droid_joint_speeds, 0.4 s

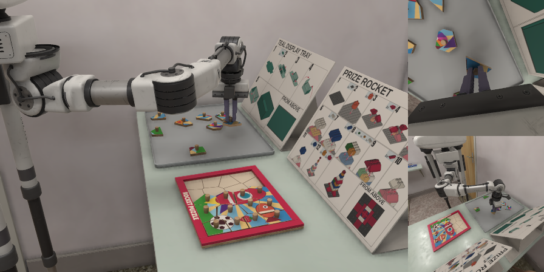R joints 32 93 -85 93 93 -94 -9, 771 135 74, 1 0 -100, 94 -35 1, 11. Torso joints 544. Base. Camera 472 -994 526, 17 90 -41, 98 -19 -2

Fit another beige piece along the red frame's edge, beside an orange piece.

[0.57, -0.01, 0.02, 0.20, 0.01, -0.01, -0.01, 1.00, 0.001, 0.000, 0.000, 0.000]
